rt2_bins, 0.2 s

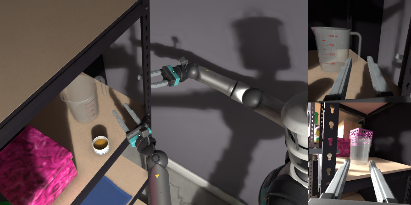R 636 -101 56, 48 85 21, 87 -50 1, 44. L 622 60 68, 93 -37 9, -38 -92 13, 36. Camera 141 567 1044, 33 -49 -80, -83 -56 0

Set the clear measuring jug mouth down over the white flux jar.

0 128 128 128 128 128 128 115 143 113 129 150 125 135 141
